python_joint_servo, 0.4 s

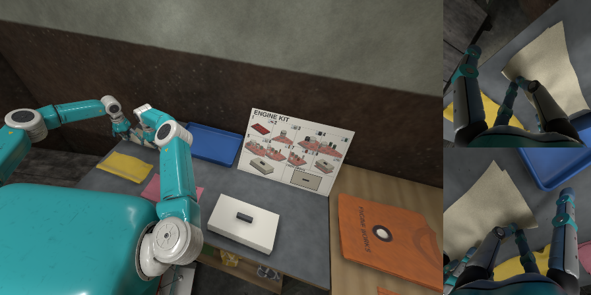R joints 105 9 -107 45 -61 70 55, 569 6 40, 7 -1 -100, -99 8 -7, 0, tips 0 -8 126, 84 0 118, 0 4 127, -75 0 121. L joints 92 36 -90 59 -80 74 36, 611 176 38, 7 -1 -100, 99 -8 7, 0, tips 0 6 126, 75 0 122, 0 -5 128, -76 0 122. Torso joints 358. Base. Camera -98 -379 782, 69 6 -72, 11 -99 3
right.servo_j([1.832, 0.162, -1.862, 0.784, -1.070, 1.229, 0.958])
right.gripper.move(0.000)
right.move_thumb(0.000, -0.008, 0.126)
right.move_index(0.084, 0.000, 0.118)
right.move_middle(0.000, 0.004, 0.127)
right.move_ring(-0.075, 0.000, 0.121)
left.servo_j([1.613, 0.621, -1.576, 1.035, -1.391, 1.289, 0.632])
left.gripper.move(0.000)
left.move_thumb(0.000, 0.006, 0.126)
left.move_index(0.075, 0.000, 0.122)
left.move_middle(0.000, -0.005, 0.128)
left.move_ring(-0.076, 0.000, 0.122)
torso.move(0.358)
base.move(0.000, 0.000, 0.000)

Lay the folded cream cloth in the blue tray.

right.servo_j([1.869, 0.188, -1.858, 0.820, -1.076, 1.231, 0.975])
right.move_thumb(0.000, 0.010, 0.116)
right.move_index(0.085, 0.000, 0.118)
right.move_middle(0.000, -0.021, 0.113)
left.servo_j([1.639, 0.642, -1.567, 1.056, -1.393, 1.295, 0.642])
left.move_thumb(0.000, -0.011, 0.116)
left.move_middle(0.000, 0.019, 0.113)
